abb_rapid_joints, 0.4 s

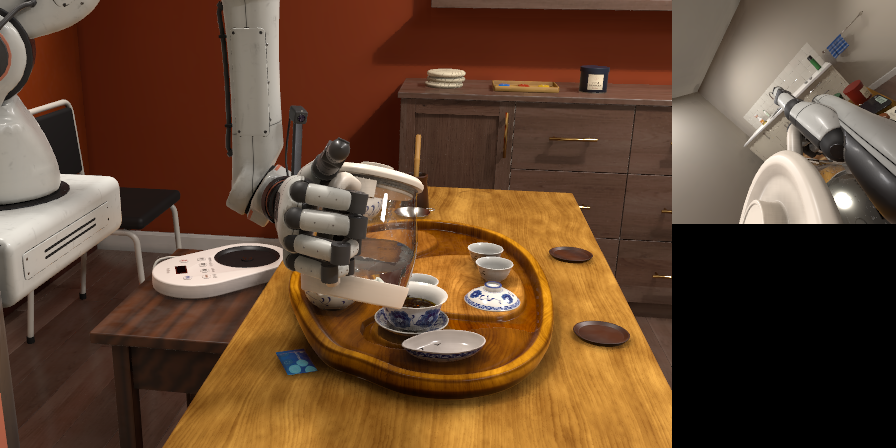R joints 63 47 131 117 -114 117, 16 -514 261, -28 -96 -4, -95 27 15, 0, tips 92 135 113, 31 60 82, 7 66 84, -18 76 96, -41 66 99. Torso joints 583. Camera -830 -568 517, 94 14 -30, 15 -99 1
MoveAbsJ [63.3,47.1,131.1,116.8,-113.6,117.3], vmax, fine, tool0;
g_MoveTo 0.0;
Set_thumb [92.5,135.3,113.0];
Set_index [31.2,59.7,81.6];
Set_middle [7.0,66.3,84.4];
Set_ring [-17.8,75.6,95.6];
Set_little [-41.0,65.7,99.5];
Set_torso [582.8];

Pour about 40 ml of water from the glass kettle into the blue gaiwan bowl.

MoveAbsJ [55.9,37.8,139.0,113.8,-98.2,120.6], vmax, fine, tool0;
Set_thumb [91.8,135.6,112.8];
Set_index [32.0,62.6,80.5];
Set_middle [7.0,66.9,83.5];
Set_ring [-17.8,75.6,93.6];
Set_little [-41.1,65.8,98.7];
